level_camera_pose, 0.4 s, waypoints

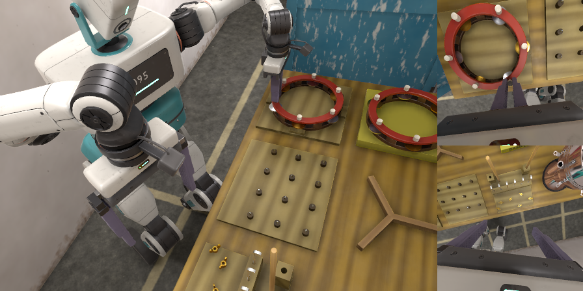R -157 502 287, 0 100 0, -69 0 -72, 128. L 107 744 819, 0 100 -1, -38 -1 -93, 14. Base. Camera 820, -8 76 64, 99 11 0
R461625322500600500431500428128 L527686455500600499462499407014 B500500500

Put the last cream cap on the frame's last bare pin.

L527687455500600499462499407000
